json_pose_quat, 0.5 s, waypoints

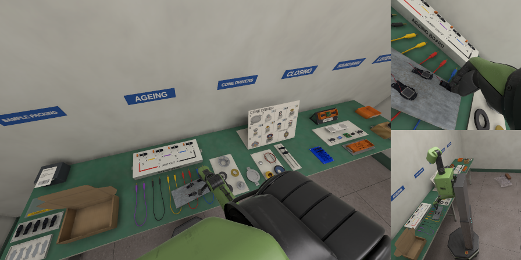R 357 -200 38, 0 -4 -100, 100 -4 0, 0, tips 15 40 124, 23 50 125, 6 50 125, -10 41 60. Base. Camera 119 -33 857, 57 -28 -77, -44 -90 0
{"arm": {"position": [0.357, -0.200, 0.038], "rotation": [0.012, 0.723, 0.691, -0.013], "gripper": 0.000, "thumb": [0.015, 0.040, 0.124], "index": [0.023, 0.050, 0.125], "middle": [0.006, 0.050, 0.125], "ring": [-0.010, 0.041, 0.060]}, "base": [0.000, 0.000, 0.000]}

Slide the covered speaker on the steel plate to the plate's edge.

{"arm": {"position": [0.359, -0.216, 0.047], "rotation": [0.029, 0.712, 0.701, -0.027], "gripper": 0.024, "thumb": [0.015, 0.027, 0.124], "index": [0.024, 0.066, 0.125], "middle": [0.006, 0.067, 0.125], "ring": [-0.010, 0.040, 0.066]}}
